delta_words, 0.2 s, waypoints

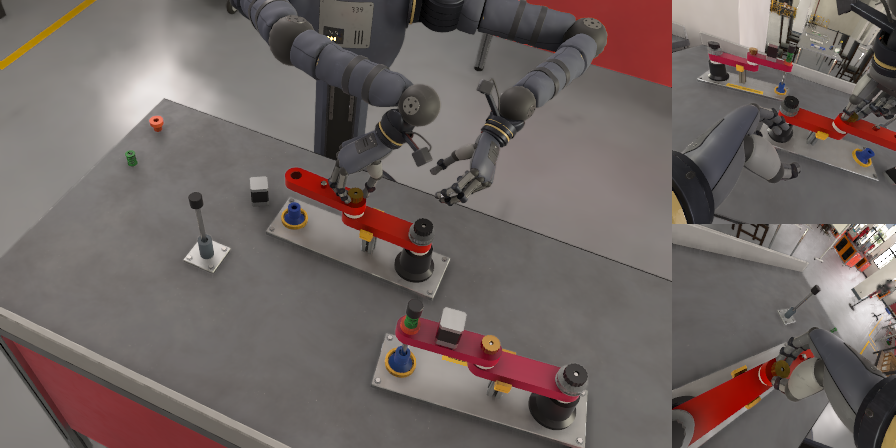R 83 915 846, 1 100 0, -98 1 -19, 21, tips 15 28 124, 23 64 125, 7 64 125, -11 43 56, -22 41 51. L 258 934 901, -77 64 -7, -9 0 100, 56, tips 15 -11 124, 24 -82 126, 6 -82 125, -10 -40 66, -22 -40 59. Base. Camera 1077, 4 77 64, 100 -5 0

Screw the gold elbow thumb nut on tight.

R up 1 away 1 cw 1 close 15t504537482i497478491m498480491r500500500l501500501 L away 1 close 1t500500500i500501500m500500500r500500499l500500500 B500500500
